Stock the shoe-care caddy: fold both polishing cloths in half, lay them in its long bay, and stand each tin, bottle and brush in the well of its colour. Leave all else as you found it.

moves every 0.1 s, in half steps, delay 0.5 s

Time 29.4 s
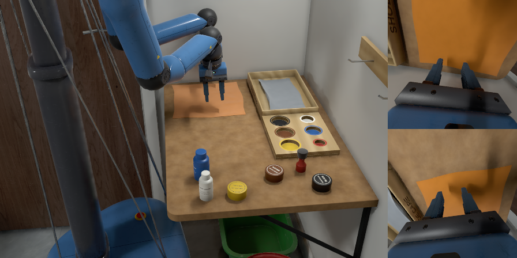C532 R507703614502600500400502495043e465639545 L505703661503600500400503496046e431643629

hold
hold
hold
hold
R501506498500498500500 L498506499
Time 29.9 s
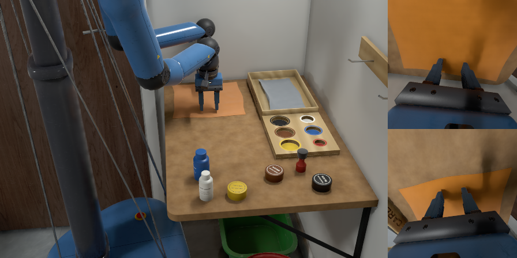C532 R505709614500600500400500496046e465639546 L504709661500600500400500496046e431643629

R502518494500496500500 L494518498500498500500
R502526491 L494524498500496500500
R499524494498498499500 L497520500
R500518497498498499490 L499516502500500500490
R500516497499500502490 L500514500500500500490
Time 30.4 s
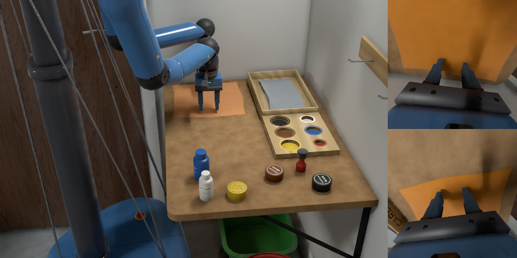C532 R505710614500600500400500495046e465639546 L504710661500600500400500496046e431643629

R500512497499500502490 L500510500500500500490
R500510497500500500490
R500510497500500500490 L500508500500500500490
R500510497500500500490 L500508500500500500490
R500508497500500500490 L500506500500500500490
